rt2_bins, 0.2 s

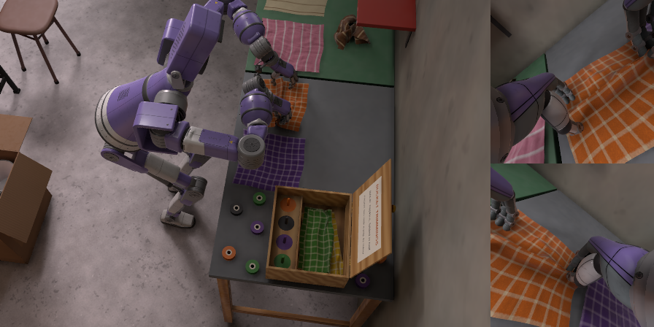R 481 70 815, 0 0 -100, 100 0 0, 0, tips 16 42 123, 21 56 125, 5 55 124, -13 52 122. L 474 246 798, -3 0 -100, -100 0 3, 52, tips 15 -13 124, 22 -80 125, 4 -80 125, -13 -81 122. Base. Camera 524 -1146 2583, -7 49 -87, 99 14 -1

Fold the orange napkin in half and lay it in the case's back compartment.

0 128 128 128 128 128 128 255 128 128 128 128 128 128 128 128 128 128 128 128 128 128 125 128 128 128 119 128 128 128 128 128 128 128 128 128 128 128 128 128 128 128
